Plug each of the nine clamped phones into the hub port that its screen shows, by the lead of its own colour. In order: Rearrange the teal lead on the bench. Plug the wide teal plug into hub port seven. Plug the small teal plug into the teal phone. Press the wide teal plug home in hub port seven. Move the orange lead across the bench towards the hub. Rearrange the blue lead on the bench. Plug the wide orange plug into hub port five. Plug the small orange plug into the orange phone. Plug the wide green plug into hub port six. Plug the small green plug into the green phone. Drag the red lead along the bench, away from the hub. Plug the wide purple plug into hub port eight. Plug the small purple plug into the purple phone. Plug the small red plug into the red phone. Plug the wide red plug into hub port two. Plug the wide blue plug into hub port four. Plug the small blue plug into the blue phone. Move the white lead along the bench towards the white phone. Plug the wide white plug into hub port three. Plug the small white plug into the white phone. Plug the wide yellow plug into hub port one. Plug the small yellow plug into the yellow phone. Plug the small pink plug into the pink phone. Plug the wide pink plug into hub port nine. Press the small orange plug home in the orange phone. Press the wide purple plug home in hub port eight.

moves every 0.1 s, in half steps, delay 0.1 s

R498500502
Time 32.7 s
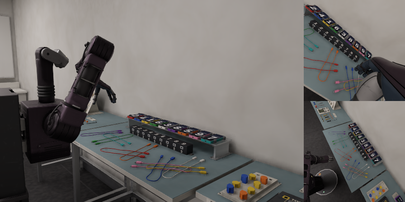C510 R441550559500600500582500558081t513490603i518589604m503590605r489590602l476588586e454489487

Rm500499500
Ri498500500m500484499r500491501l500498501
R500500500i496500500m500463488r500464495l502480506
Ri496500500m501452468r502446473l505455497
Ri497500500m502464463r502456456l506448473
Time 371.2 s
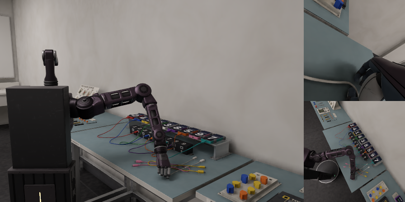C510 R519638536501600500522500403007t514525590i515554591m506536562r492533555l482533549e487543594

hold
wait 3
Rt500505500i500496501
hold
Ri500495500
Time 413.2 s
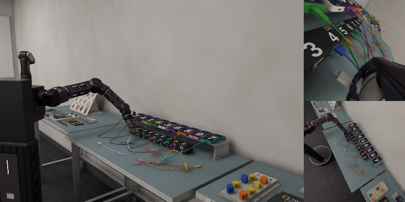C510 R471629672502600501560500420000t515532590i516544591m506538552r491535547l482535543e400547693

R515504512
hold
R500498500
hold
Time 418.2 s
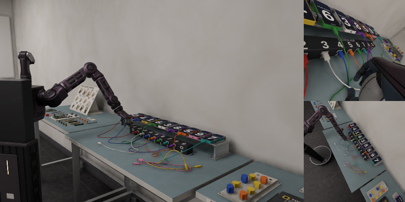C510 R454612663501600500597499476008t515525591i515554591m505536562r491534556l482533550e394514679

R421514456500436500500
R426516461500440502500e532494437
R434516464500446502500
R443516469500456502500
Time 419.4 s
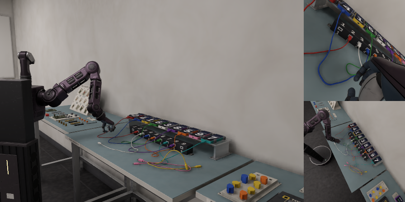C510 R430618650500600500591500542008t515525591i515554591m505537563r491534556l482533550e402515665

B460505541
B451505551
B449505553
B454505547
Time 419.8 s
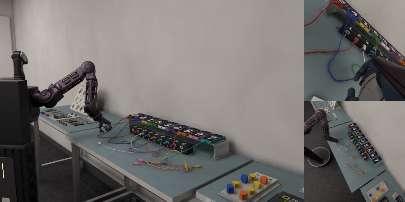C510 R422617649501600500585500553008t515525591i515554591m505537563r491534556l482533550e391515660

B466504535
B483503519
hold
hold
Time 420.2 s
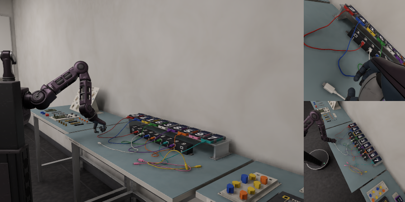C510 R416618647500600500580500560008t515525591i515554591m505537563r491534556l482533550e386515657

hold
hold
hold
hold
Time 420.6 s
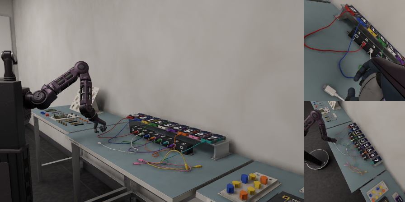C510 R417618648500600500580500560008t515525591i515554591m505537563r491534556l482533550e386515657

hold
R500524500
R502546500500502500500
R506550501e529552512
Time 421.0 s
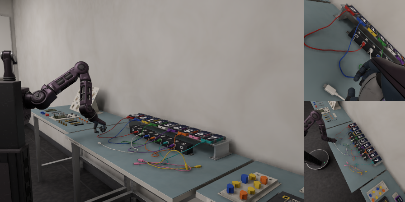C510 R417621648500600500580500560008t515525591i515554591m505537563r491534556l482533550e390519658

R504542500e520548517
R500524500e510532513
hold
hold
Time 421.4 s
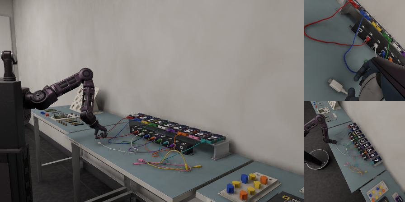C510 R418629648500600500580500559008t515525591i515554591m505537563r491534556l482533550e392526660

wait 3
R498500502
hold
R498500502
hold
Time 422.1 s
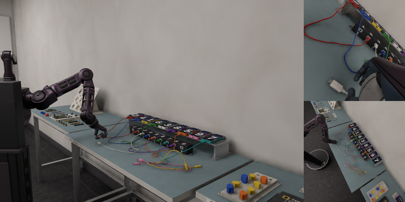C510 R418629648500600500580500559008t515525591i515554591m505537563r491534556l482533550e392526660

hold
R498512500
R500528498500498500500
R500534498
R500532500
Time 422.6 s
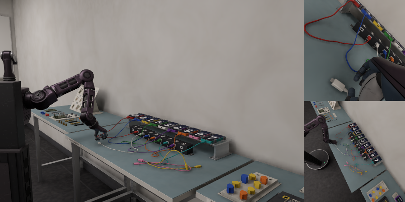C510 R418633648500600500580500560008t515525591i515554591m505537563r491534556l482533550e395531660

R498526500
R498520500
hold
R498502500
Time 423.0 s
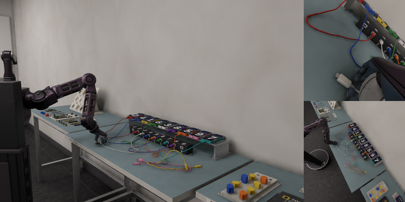C510 R418638648500600500580500560008t515525591i515554591m505537563r491534556l482533550e397535659

hold
hold
Rt500504500i501495500
hold
hold
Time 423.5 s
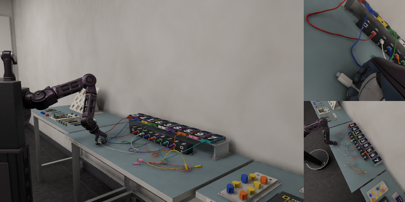C510 R418638648500600500580500560004t515527591i515551592m505537563r491534556l482533550e397535659

Rt500502500i500495500
hold
Rt500502500i500495500
Rt500503500i501495500
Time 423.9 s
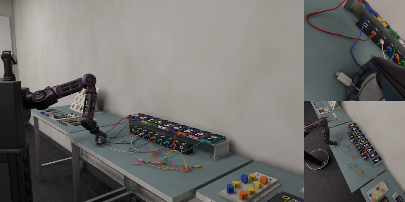C510 R418638648500600500580500560000t515529591i516546592m505537563r491534556l482533550e397535659

Rt500504500
Rt500502498i500498498
Rt501509495i502491494m500500498r500500498l500500499
Rt502515491i503486490m500500497l500500498
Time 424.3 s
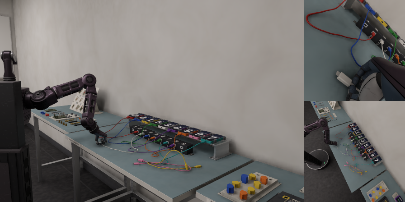C510 R418638648500600500580500560000t515531590i516544591m505537562r491534555l482533549e397535659

Rt502515491i503486490r500500497
R498500500t502515491i503486490m500500497l501500498
R498502500r500500498l501500498
R498506500m500500497r500500498
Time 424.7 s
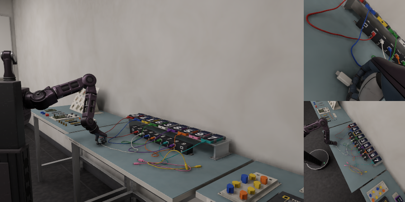C510 R418638648500600500580500560000t515531590i516544591m506537559r492534552l482533547e397535659

Rr500500498l500500498
R498502502
R498492502m500500497r500500498l500500498
R498478500e492480499
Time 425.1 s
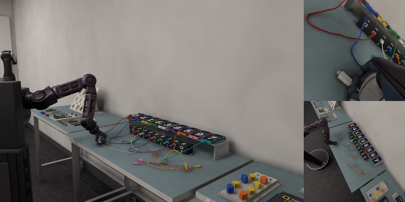C510 R418638648500600500580500560000t515532590i516544591m506537556r492534550l482533545e397535659

R498468500e488470501
R496464500m500501498r500501498l500501499
R498464500
R498470500
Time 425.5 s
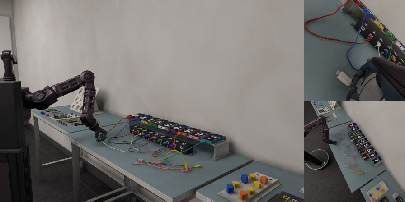C510 R418631648500600500580500560000t515532590i516544591m506538553r492534548l482534544e393528660

R498484500
hold
hold
R497478506500512500500
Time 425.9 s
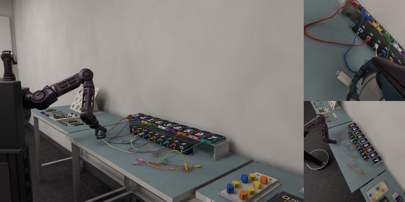C510 R418629648500600500580500560000t515532590i516544591m506538553r492535548l482534543e392527660

R497458510500528502500
R494454513498542502500e449450520
R494462515498550502500e442456525
R496466518498556502500e436464530
